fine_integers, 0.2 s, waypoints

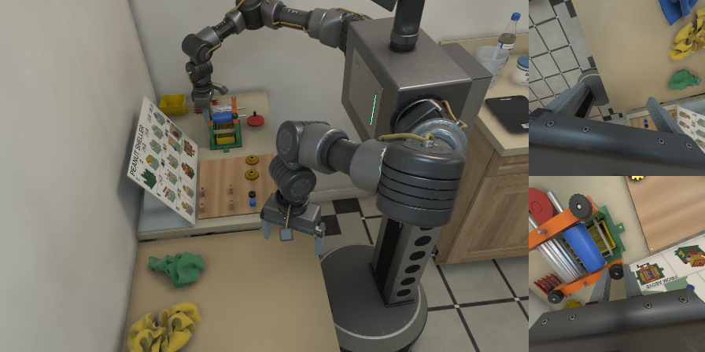R 573 -420 143, 0 0 -100, 28 96 0, 23. L 401 340 313, 0 0 -100, 84 -54 0, 110. Base. Camera 508 874 1059, -7 -71 -70, -99 16 -6
57287,-41982,14333,4391,31066,-47,2263,40064,33978,31333,27525,15071,60,11000,0,0,0

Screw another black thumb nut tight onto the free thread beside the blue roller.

57305,-41983,14315,4655,31029,-45,3365,40055,33971,31337,27524,15070,58,11000,1,0,-1
